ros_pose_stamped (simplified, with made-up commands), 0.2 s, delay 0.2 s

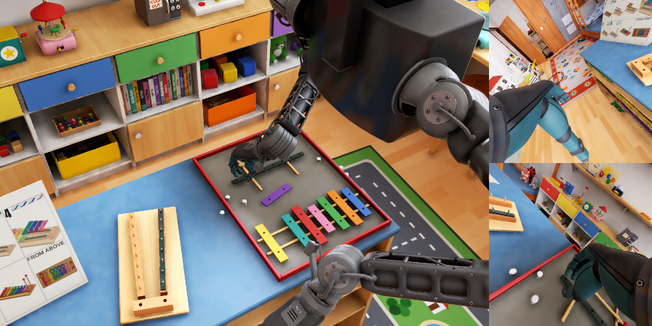R 188 -238 75, 2 -4 -100, 34 -94 4, 22, tips 15 29 124, 24 65 125, 6 65 125, -10 40 66. L 429 318 239, 0 0 -100, -100 0 0, 96, tips 15 12 123, 21 -106 124, 4 -106 125, -13 -107 122. Camera 716 664 1171, -36 -61 -71, -86 50 1
right_pose: {position: {x: 0.1876, y: -0.2376, z: 0.0749}, orientation: {x: 0.985, y: 0.170, z: 0.005, w: 0.019}}
right_gripper: {position: 0.0216}
right_thumb: {thumb_x: 0.0150, thumb_y: 0.0285, thumb_z: 0.1241}
right_index: {index_x: 0.0237, index_y: 0.0652, index_z: 0.1252}
right_middle: {middle_x: 0.0064, middle_y: 0.0651, middle_z: 0.1253}
right_ring: {ring_x: -0.0102, ring_y: 0.0401, ring_z: 0.0659}
left_pose: {position: {x: 0.4287, y: 0.3184, z: 0.2385}, orientation: {x: 0.707, y: -0.707, z: 0.000, w: 0.001}}
left_gripper: {position: 0.0960}
left_thumb: {thumb_x: 0.0151, thumb_y: 0.0120, thumb_z: 0.1231}
left_index: {index_x: 0.0211, index_y: -0.1056, index_z: 0.1242}
left_middle: {middle_x: 0.0040, middle_y: -0.1062, middle_z: 0.1253}
left_ring: {ring_x: -0.0125, ring_y: -0.1069, ring_z: 0.1215}

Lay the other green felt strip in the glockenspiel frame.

right_pose: {position: {x: 0.0933, y: -0.2661, z: 0.0704}, orientation: {x: 0.999, y: 0.034, z: 0.002, w: 0.017}}
right_gripper: {position: 0.0212}
right_thumb: {thumb_x: 0.0151, thumb_y: 0.0286, thumb_z: 0.1241}
right_index: {index_x: 0.0237, index_y: 0.0652, index_z: 0.1251}
right_ring: {ring_x: -0.0102, ring_y: 0.0401, ring_z: 0.0661}
left_pose: {position: {x: 0.4289, y: 0.3185, z: 0.2389}, orientation: {x: 0.707, y: -0.707, z: -0.001, w: 0.000}}
